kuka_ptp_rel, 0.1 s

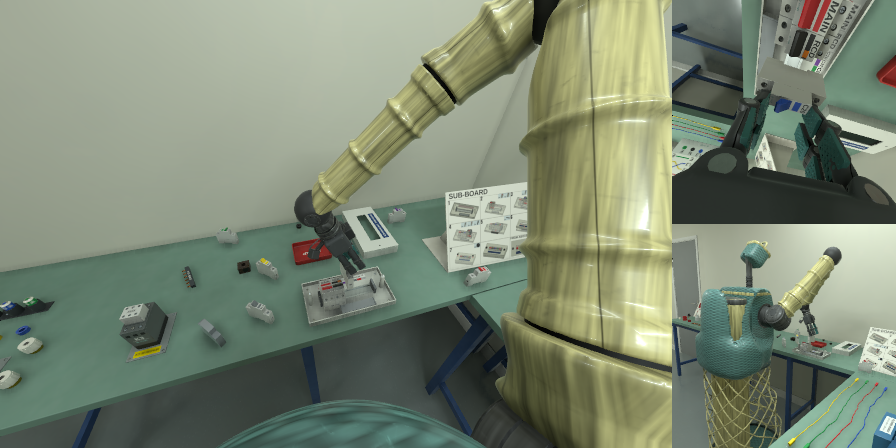R joints 142 21 31 129 -69 -66 -16, 552 -207 175, -1 -46 -89, 100 -2 -1, 43. Torso joints 673. Base. Camera 132 -26 674, 75 -23 -62, -30 -96 0

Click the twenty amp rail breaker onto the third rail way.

PTP_REL {A1 -0.62, A2 -0.29, A3 -0.38, A4 0.05, A5 -0.62, A6 0.65, A7 0.53}
GRIP(33.7)
